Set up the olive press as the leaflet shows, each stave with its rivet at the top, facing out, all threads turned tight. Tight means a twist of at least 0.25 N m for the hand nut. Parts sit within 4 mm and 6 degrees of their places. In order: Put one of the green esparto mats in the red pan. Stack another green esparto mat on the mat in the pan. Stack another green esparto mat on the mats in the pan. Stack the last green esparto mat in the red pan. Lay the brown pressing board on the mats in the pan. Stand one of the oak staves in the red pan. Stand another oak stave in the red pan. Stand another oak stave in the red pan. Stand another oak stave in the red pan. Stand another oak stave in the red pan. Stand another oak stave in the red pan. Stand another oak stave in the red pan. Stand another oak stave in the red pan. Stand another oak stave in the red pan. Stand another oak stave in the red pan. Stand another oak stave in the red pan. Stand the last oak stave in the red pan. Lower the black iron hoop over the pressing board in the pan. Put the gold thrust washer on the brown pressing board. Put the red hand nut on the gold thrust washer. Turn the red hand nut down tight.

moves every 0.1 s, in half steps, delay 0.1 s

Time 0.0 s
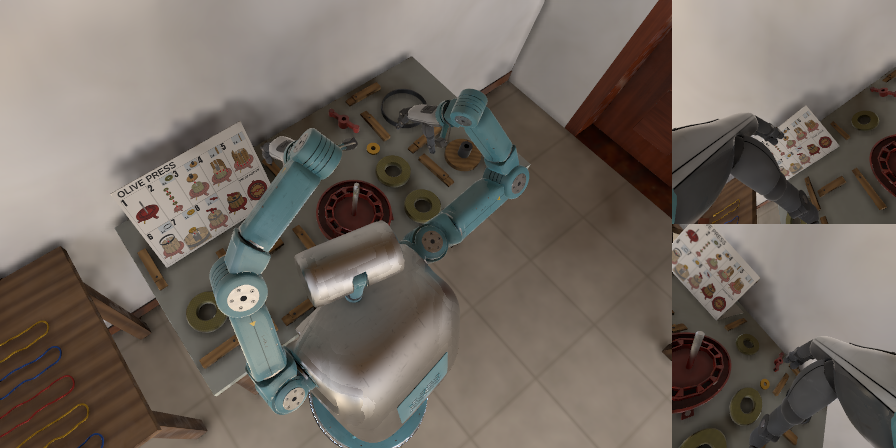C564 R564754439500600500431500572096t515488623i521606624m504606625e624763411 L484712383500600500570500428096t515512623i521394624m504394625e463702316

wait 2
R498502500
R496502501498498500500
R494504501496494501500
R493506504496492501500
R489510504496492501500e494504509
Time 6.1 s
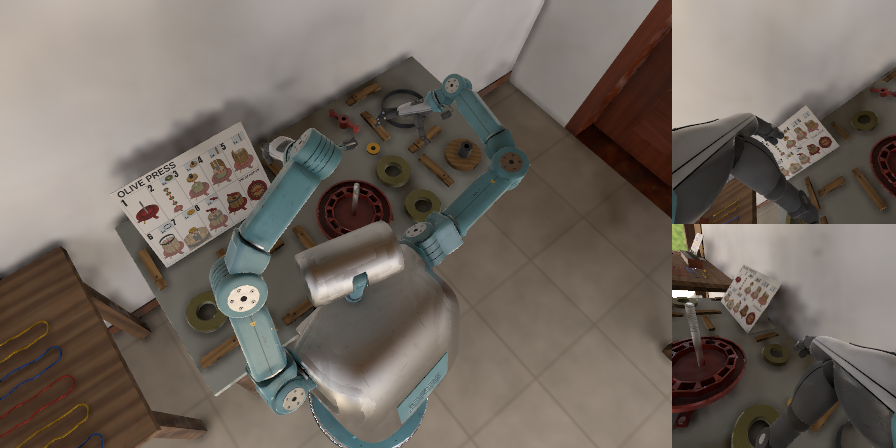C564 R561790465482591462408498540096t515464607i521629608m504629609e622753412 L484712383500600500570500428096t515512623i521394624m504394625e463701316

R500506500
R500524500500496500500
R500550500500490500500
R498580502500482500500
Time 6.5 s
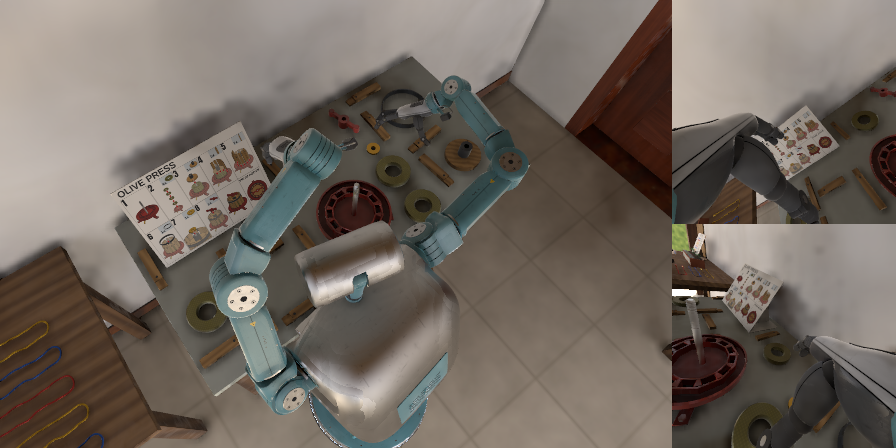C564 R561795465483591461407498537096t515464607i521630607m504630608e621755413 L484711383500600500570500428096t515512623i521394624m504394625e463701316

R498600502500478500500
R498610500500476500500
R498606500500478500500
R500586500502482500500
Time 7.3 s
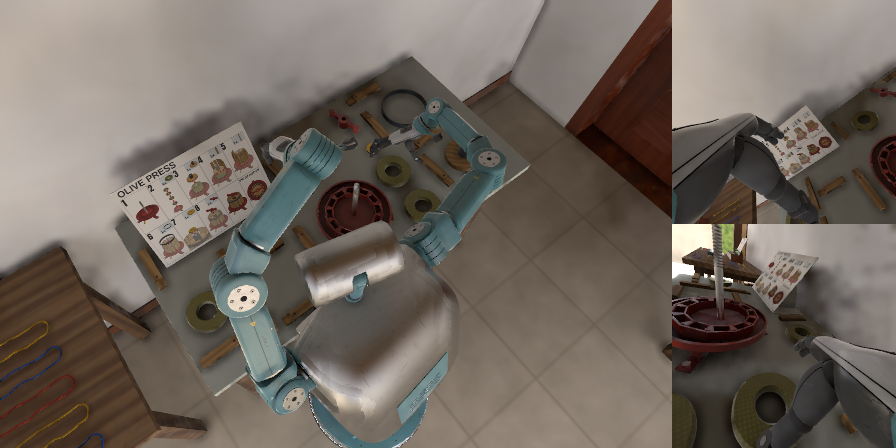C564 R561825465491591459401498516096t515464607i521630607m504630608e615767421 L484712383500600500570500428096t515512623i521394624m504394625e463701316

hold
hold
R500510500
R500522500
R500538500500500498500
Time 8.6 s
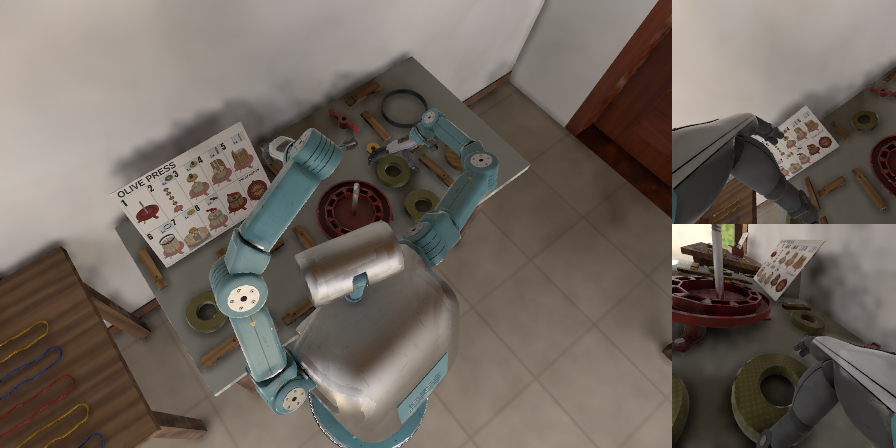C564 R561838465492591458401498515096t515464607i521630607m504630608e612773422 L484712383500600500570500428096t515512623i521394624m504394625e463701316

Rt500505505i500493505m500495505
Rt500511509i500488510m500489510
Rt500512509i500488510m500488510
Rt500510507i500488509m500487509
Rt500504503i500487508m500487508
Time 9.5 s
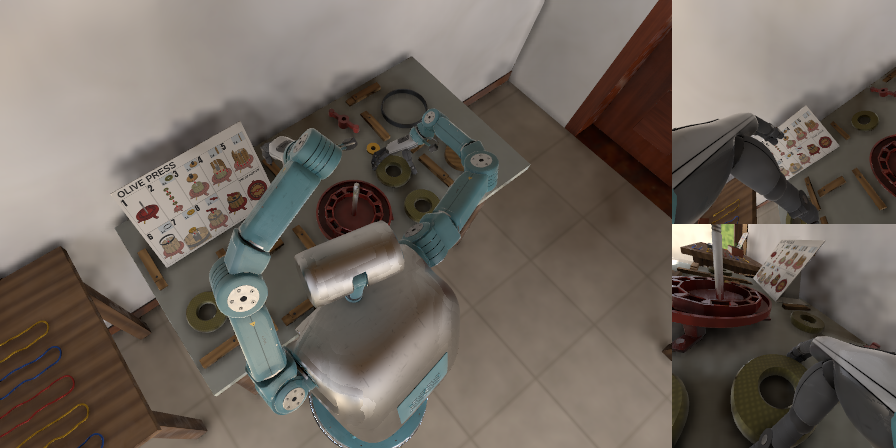C564 R561838465492591458401498515096t515473614i521613620m504616619e612773422 L484712383500600500570500428096t515512623i521394624m504394625e463701316

Rm500494503
R500496500t500508504i499492504m500495502
R500492500t501509504i499490504m500496502
R500476500t501510503i499488504m500495501
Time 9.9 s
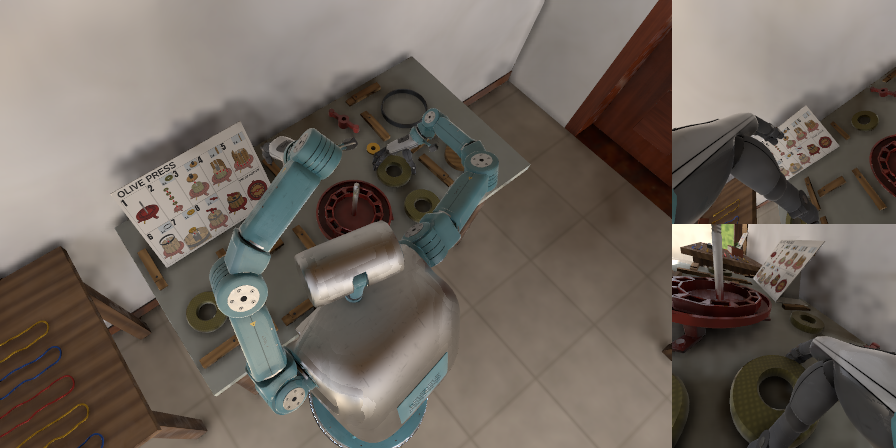C564 R561838465492591458401498515096t515478617i521611622m504610622e612773422 L484712383500600500570500428096t515512623i521394624m504394625e463701316

R500454500t500510504i500486505m500494502
R500444500t499510504i500485505m500494502
R500448500t499511504m500494502
R500466500
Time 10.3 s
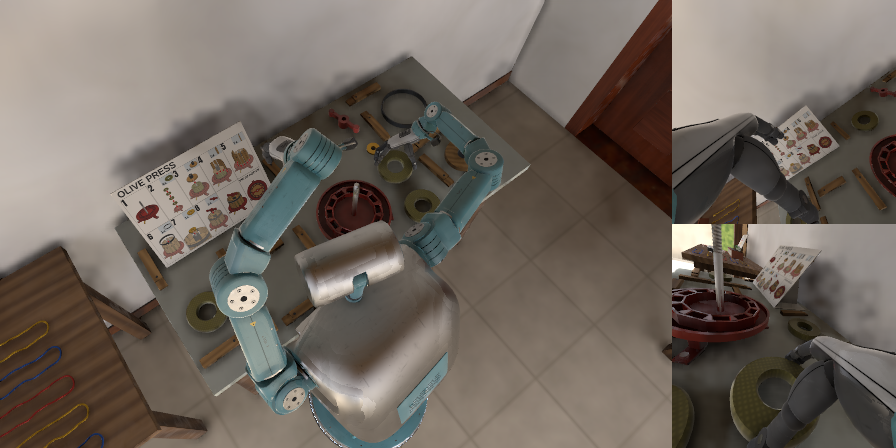C564 R561829465492591459401498515096t515479619i521609623m504608624e614769421 L484711383500600500570500428096t515512623i521394624m504394625e463701316

R500484500t500513504i499484505m500494501
hold
R500498500t500511503m500493501
Rt500510502i499486504
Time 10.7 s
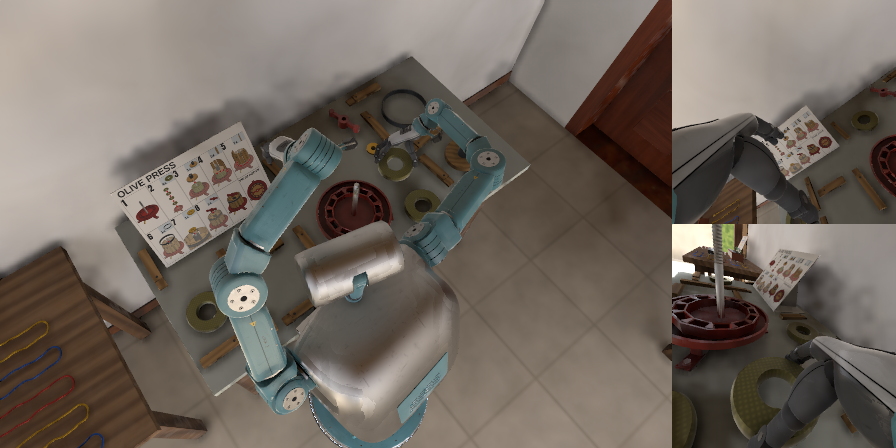C564 R561826465492591458401498515096t515481620i521610622m504609624e614768421 L484712383500600500570500428096t515512623i521394624m504394625e463701316

R498496500t500508502i499487504m501494501
R495478495500498500500t499506501
R489456488498494500500i499484505
R483428479498492502500t498507502i499483505m500493501
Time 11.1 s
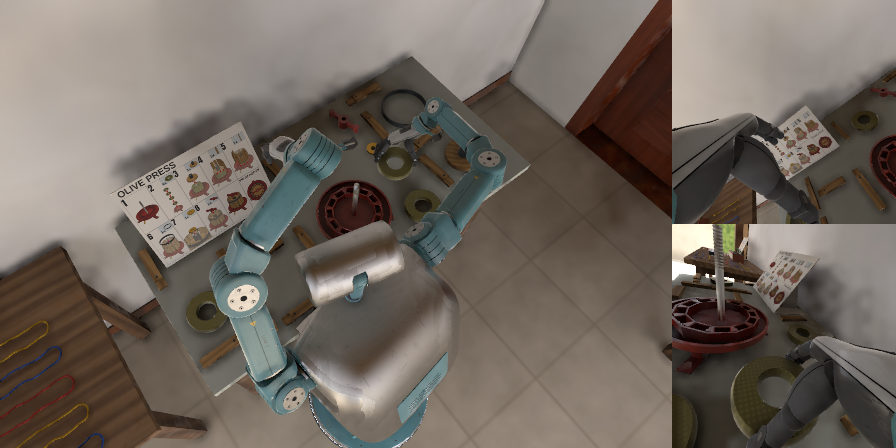C564 R561823465492591458401498514096t516481619i521610622m504609624e615767421 L484712383500600500570500428096t515512623i521394624m504394625e463701316

R478408472498492502500t499509502m500492501
R472400465498492502500t499511503i500483505
R469404457496490503500t499511503
R464408454496490501500
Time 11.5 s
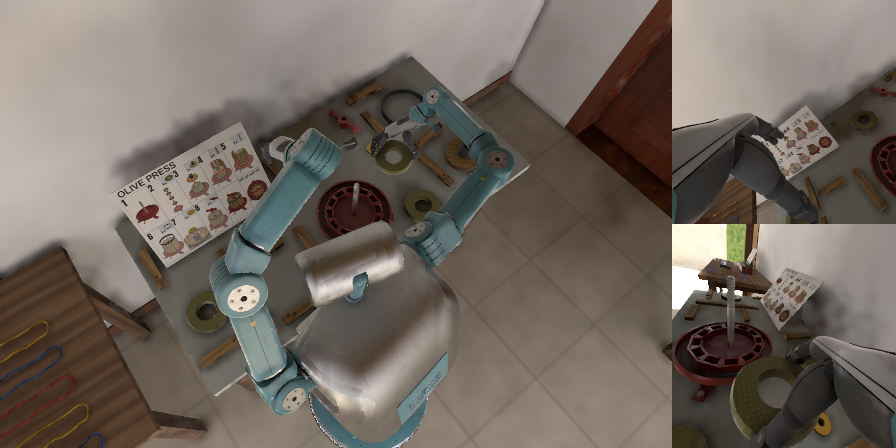C564 R555802457494590457400497507096t515481619i522610623m504608624e617762418 L484712383500600500570500428096t515512623i521394624m504394625e463701316

R461412451496490501500
R456416446496490503500
R453422440496492503500t499508502i499484505
R448428435496492503500
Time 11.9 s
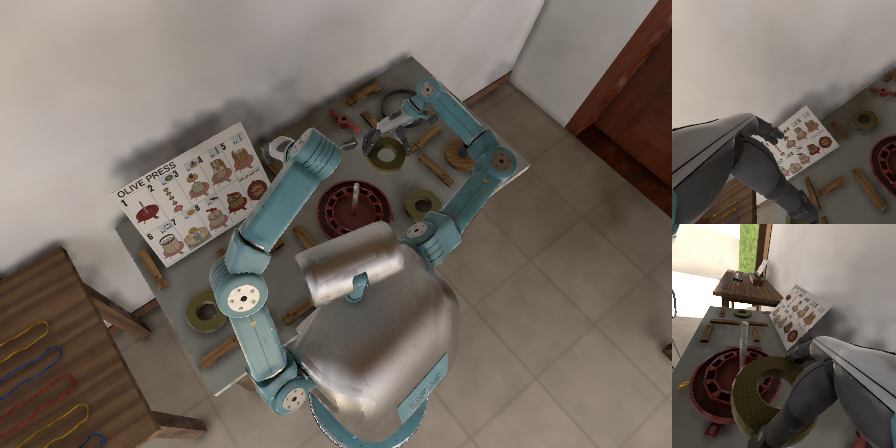C564 R547786447496589455400496501096t515482620i522610622m504609624e617761418 L484712383500600500570500428096t515512623i521394624m504394625e463701316

R445436432496490503500t499506501
R442446428496490503500i499485504
R439458425496490503500t499506501m501493501
R439478423495490503500t499507502i499484504
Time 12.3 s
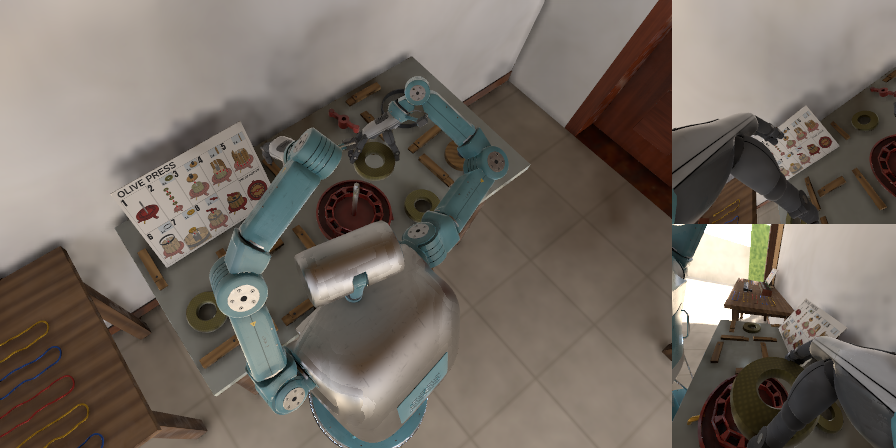C564 R534772430499588453400495493096t515481619i521609623m504608624e611766424 L484712383500600500570500428096t515512623i521394624m504394625e463701316

R442500426495492503500t499510503i499483505m500493501e475514517
R458538447t499511503i499482505m500492501e498502500
R478570474498498500500e521492485
R492590491
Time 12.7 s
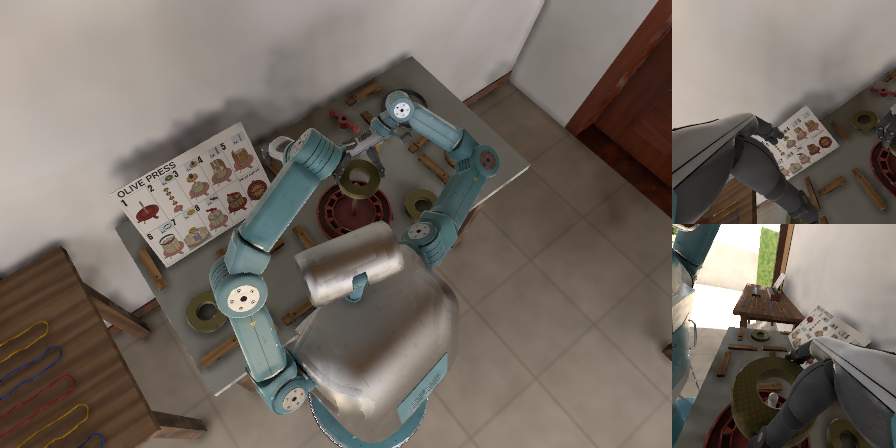C564 R525777419500587452401494489096t515481619i521610623m504608624e608768426 L484712383500600500570500428096t515512623i521394624m504394625e463702316

R498596500t499509502i499482505
R500598500
R500596502
R500590502
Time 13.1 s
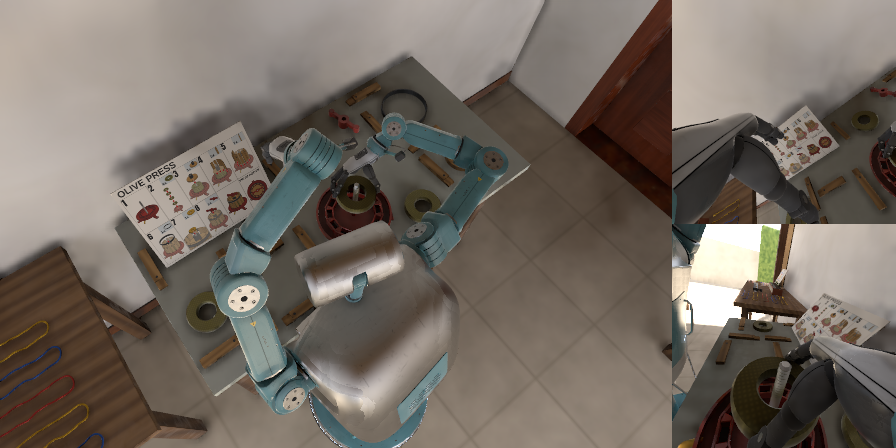C564 R524799418500587451401494489096t515481619i521609623m504608624e614766421 L484712383500600500570500428096t515512623i521394624m504394625e463702316

R502580502
R502560500
R500538500
R500518500
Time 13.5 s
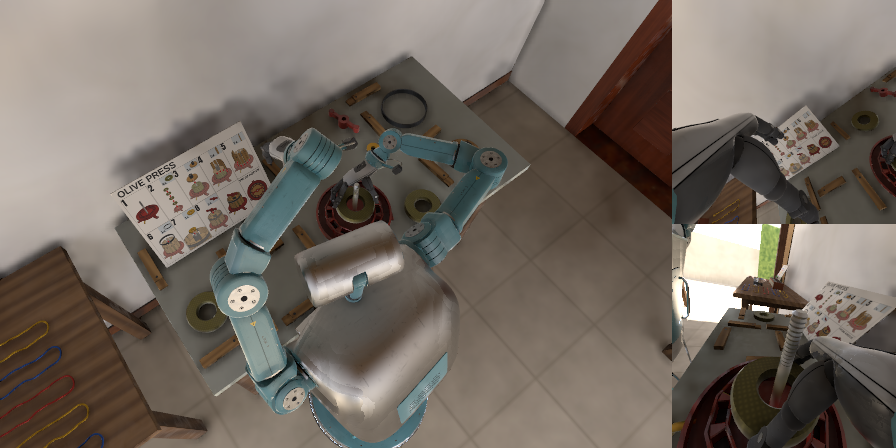C564 R525812418500587451401494489096t515481619i521609623m504608624e614767421 L484712383500600500570500428096t515512623i521394624m504394625e463702316

R500506500
hold
hold
R500506498
R500512498502500502500
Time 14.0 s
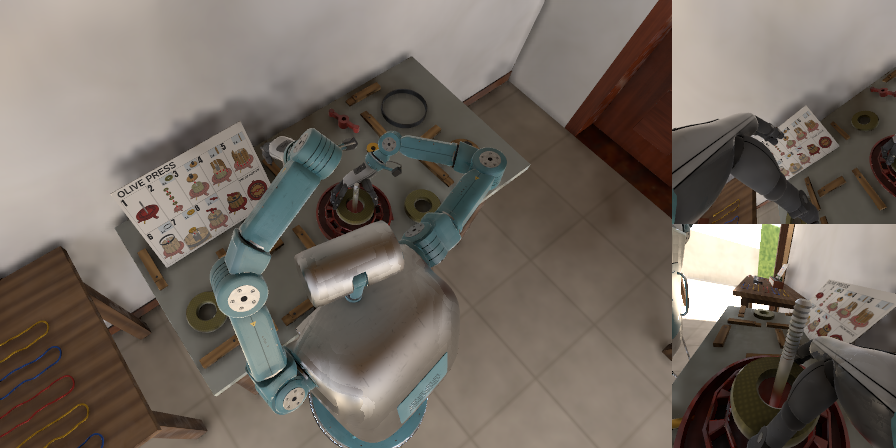C564 R525814418500587451401494489096t515481619i521609623m504608624e614767421 L484712383500600500570500428096t515512623i521394624m504394625e463702316

R500520498
R502524498
R500520498
R500514498t500506502i499486504m500494501
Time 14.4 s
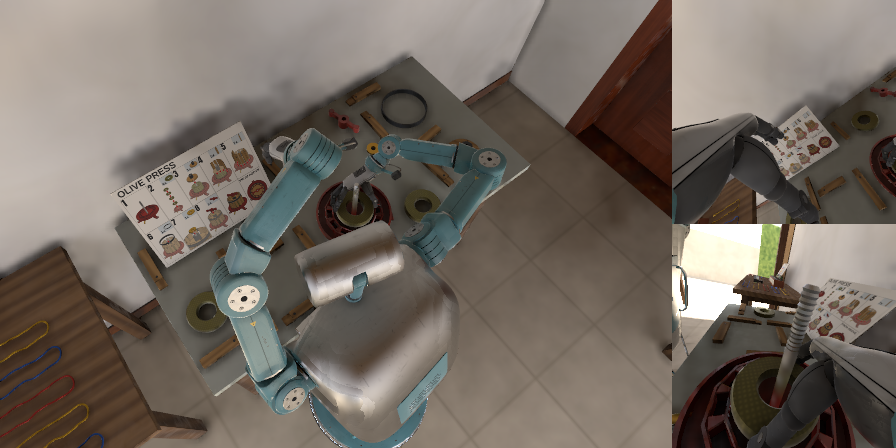C564 R525818418499588452401493489096t515481619i521609623m504608624e614768421 L484712383500600500570500428096t515512623i521394624m504394625e463702316

Rt500502501i500496502m500498501
R500502500t500499500i500501500m500501500
Rt500499499i500501499m500501499
Rt500499498i500504498m500501498
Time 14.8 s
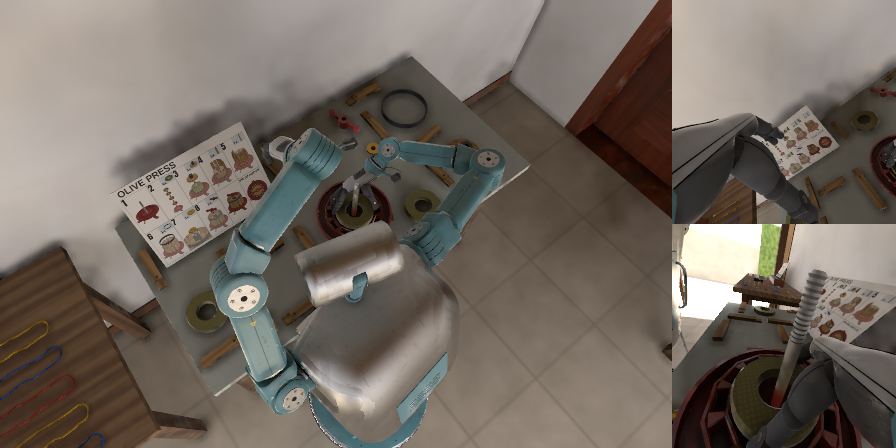C564 R525820418499588452401493489096t515479619i522611622m504610624e614768421 L484712383500600500570500428096t515512623i521394624m504394625e463702316

Rt500498498m500502498
Rt501495497i500511494m500507496
Rt499494496i500509493m500510494
Rt499497498i500505495
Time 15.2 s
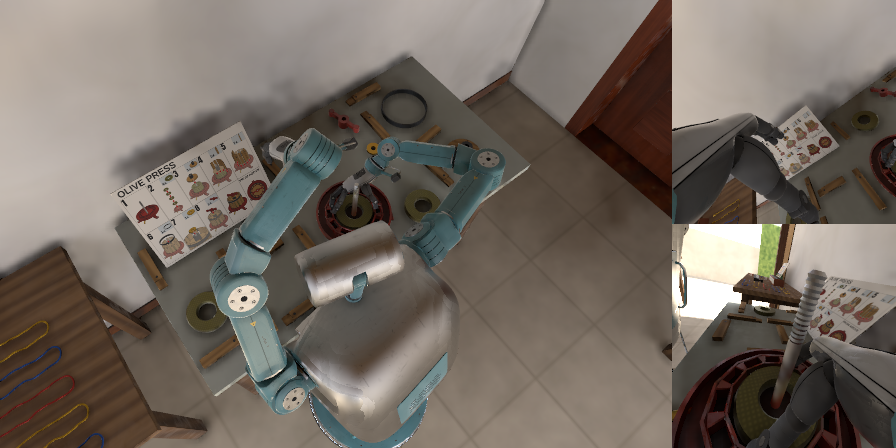C564 R525820418499588452401493489096t516476616i521615620m504614620e614768421 L484712383500600500570500428096t515512623i521394624m504394625e463702316

Ri500504496
Ri500502498
hold
hold
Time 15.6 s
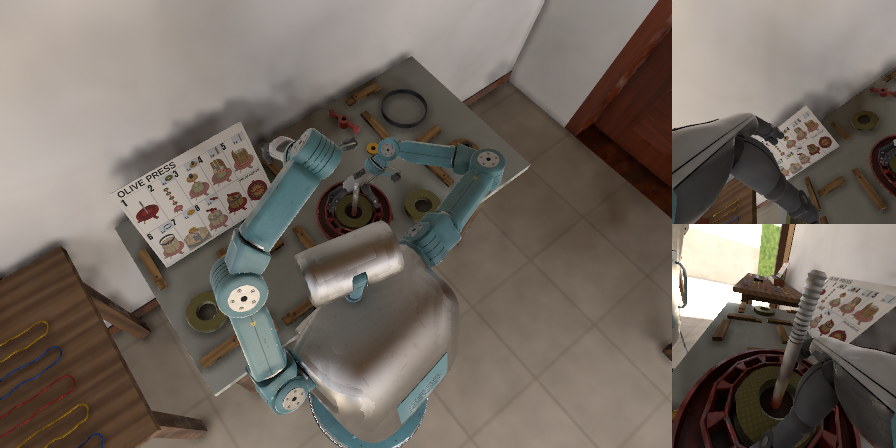C564 R525820418499588452401493489096t515474615i521620615m504620617e614768421 L484712383500600500570500428096t515512623i521394624m504394625e463702316

hold
R501484506
R500466512
R500446520
R500434529
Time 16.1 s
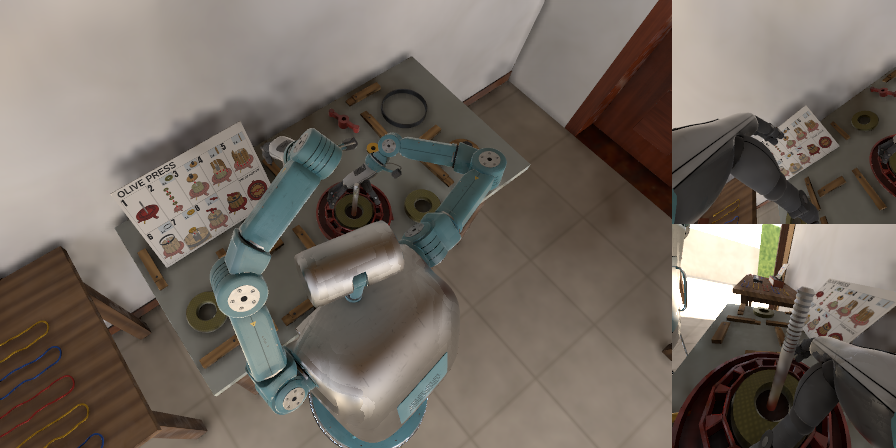C564 R525815420500588452401493489096t515474615i521620615m504620617e614768421 L484712383500600500570500428096t515512623i521394624m504394625e463702316

R495430536500502500500
R485436546502506500500t500497498i500503498m500503498
R468458564502514498500t501492494i500508493m500508493
R454482581502520498500t500491492i500509492m501509492
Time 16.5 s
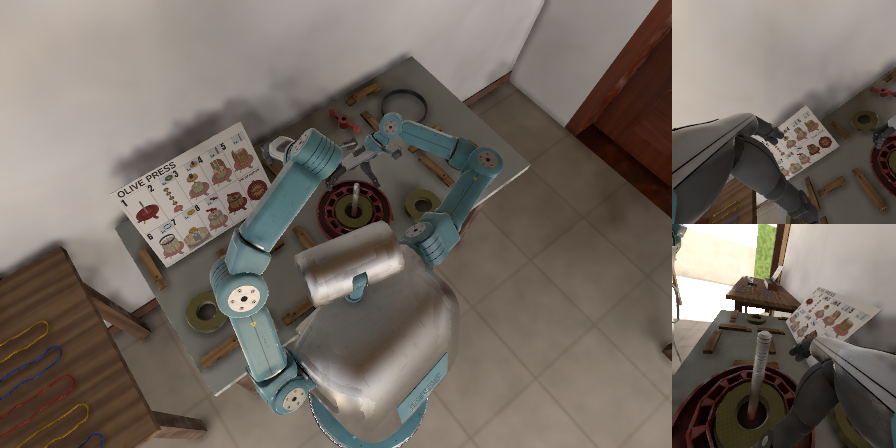C564 R522801428498588453401494492096t515472614i521621614m504622615e611769423 L484711383500600500570500428096t515512623i521394624m504394625e463702316

R445506591502524498500t500494494
R443522591504526497500e435534530
R445534589504526497500m500501499e438526525
R445540589505526497500
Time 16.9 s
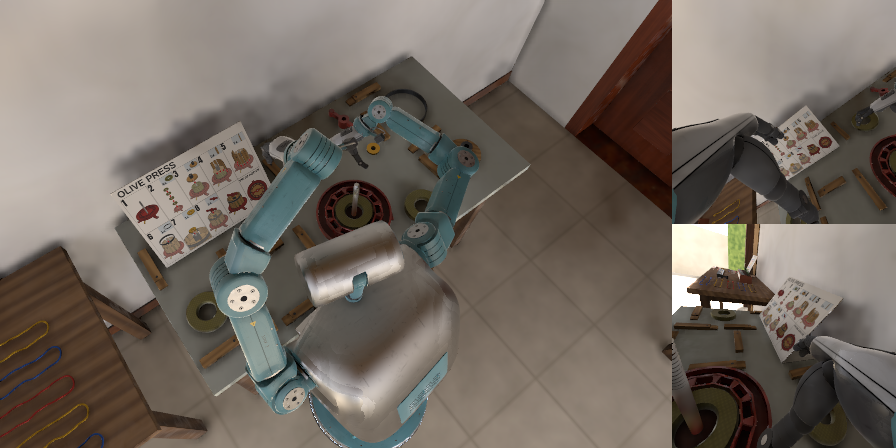C564 R510803449491589455401496512096t515464607i521629607m504630608e595780431 L484711383500600500570500428096t515512623i521394624m504394625e463701316

R446550587505524497500
R448556584506524499500
R451564580504526499500
R456566572504526497500
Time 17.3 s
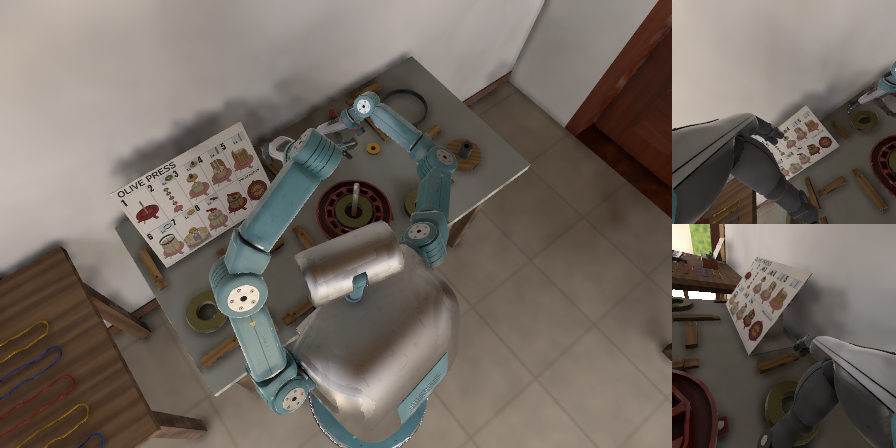C564 R500813465486590458404497527096t515464607i521629607m504630608e584784434 L484712383500600500570500428096t515512623i521394624m504394625e463701316

R465560558504522497500
R476548540505516497500
R488528521
hold
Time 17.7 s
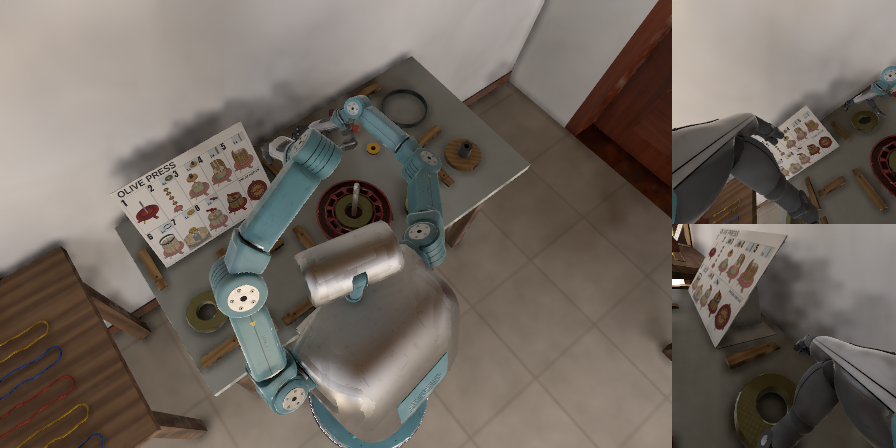C564 R493824475482590461408499539096t515464607i521629607m504630608e574788435 L484712383500600500570500428096t515512623i521394624m504394625e463701316

hold
hold
R500512500
R500526500
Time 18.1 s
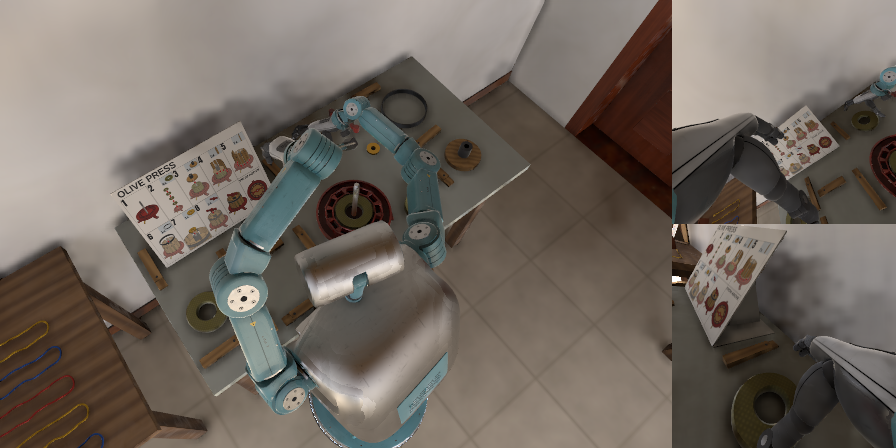C564 R493825476482591462408498540096t515464607i521629607m504630608e573789435 L484712383500600500570500428096t515512623i521394624m504394625e463701316

R500540500500500502500
R500548500
R500546500
R500538500
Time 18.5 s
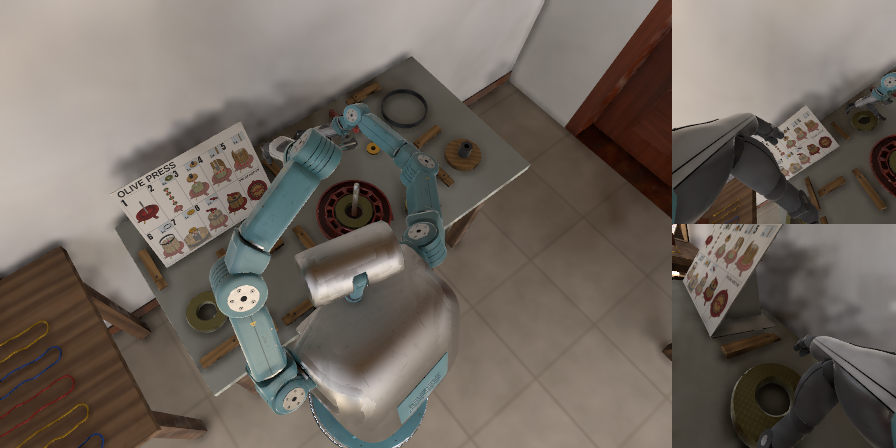C564 R493834476481591462408498540096t515464607i521629607m504630608e572792434 L484712383500600500570500428096t515512623i521394624m504394625e463702316

R500526502500502500500
R500518500e500500500
hold
R500502500
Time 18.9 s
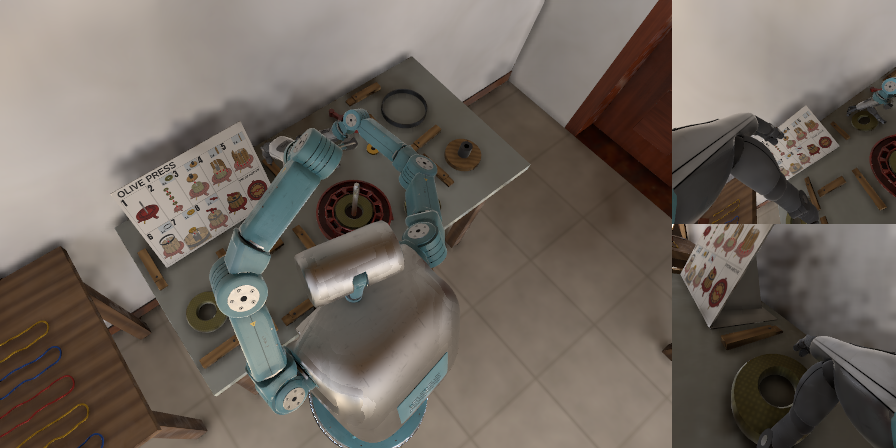C564 R493838476481591462409498540096t515464607i521629607m504630608e572793433 L484711383500600500570500428096t515512623i521394624m504394625e463701316

hold
Rt500505505i500495505m500495505
Rt500511509i500489509m500489509
Rt500511509i500488509m500488509
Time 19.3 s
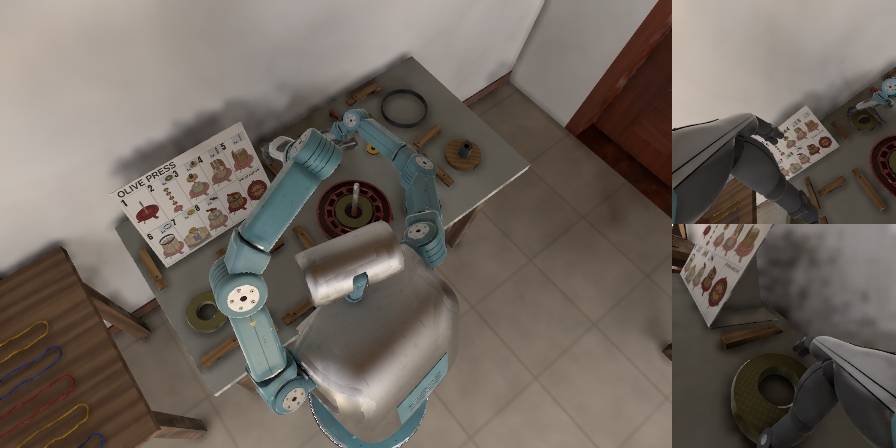C564 R493839476481591462409498540096t515469611i521625612m504625613e572793433 L484712383500600500570500428096t515512623i521394624m504394625e463701316

Rt500509507i500488509m500488509
Rt500503503i500489508m500489508
Rt500494496i500491506m500492505
Rt500498497i500497500m500501498
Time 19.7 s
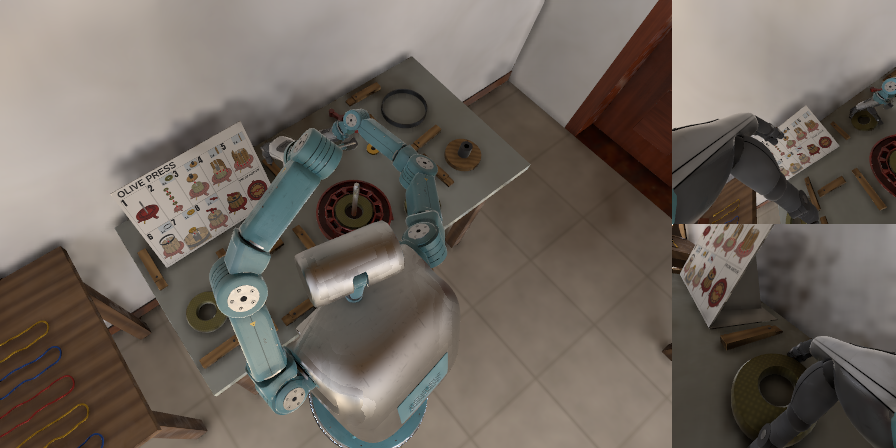C564 R493838476481591463409497541096t515475617i521616620m504613622e572793433 L484711383500600500570500428096t515512623i521394624m504394625e463701316

Rt500500499i499498499
Rt500508504i499493502m500498500
Rt500509504
R500496500t500508503i500491503m500495502
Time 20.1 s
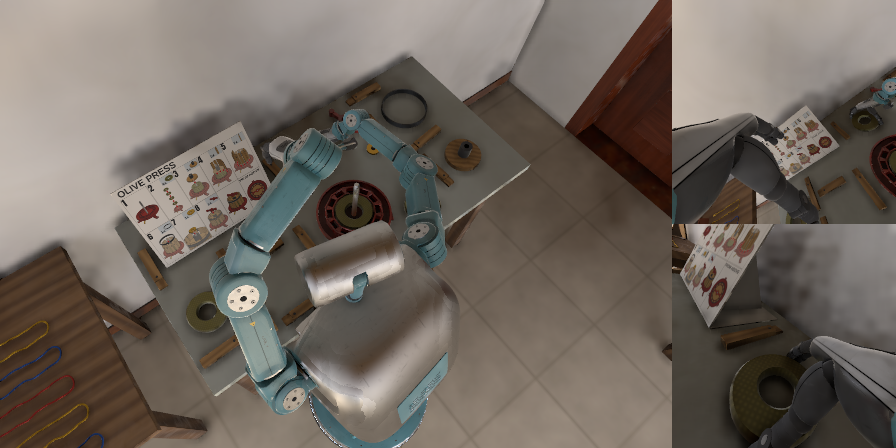C564 R493838476481591463409497540096t515477617i521613620m504611622e572793433 L484712383500600500570500428096t515512623i521394624m504394625e463701316

R500490500t500507503i500489504m500496502
R500474500t500507503i499487505m500495502
R500452500t500508503
R500444502t500509503i499487504m500496501
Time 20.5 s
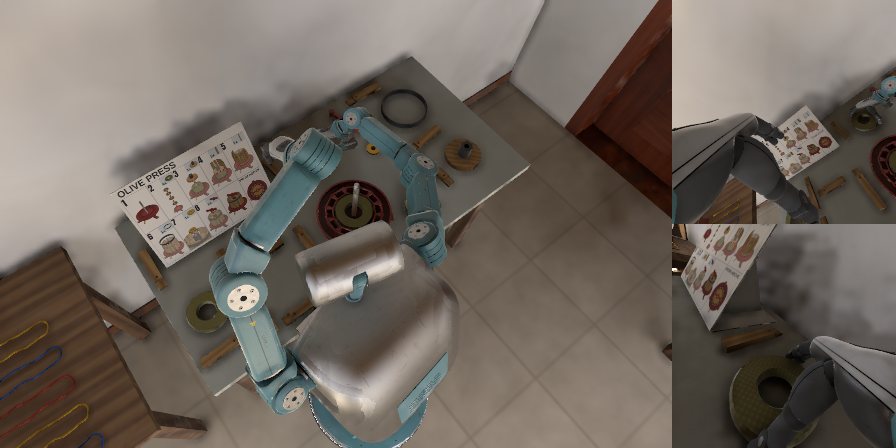C564 R493833476481591463409498541096t515479618i521611621m504609623e573791434 L484712383500600500570500428096t515512623i521394624m504394625e463701316

R500450500t500510503i499486504m500495501
R500466500
Rt499510503i499484505m500494501
hold
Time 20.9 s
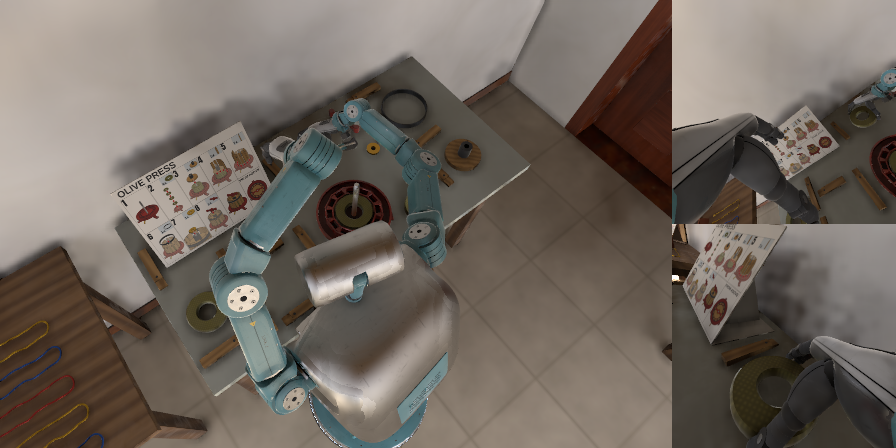C564 R493826476481591463409498540096t516480619i521611621m504609623e574789435 L484712383500600500570500428096t515512623i521394624m504394625e463701316

R500500500t498512503i499482505m501493501
hold
R502496498500498500500
R505478493500492500500
R507454486498484500500
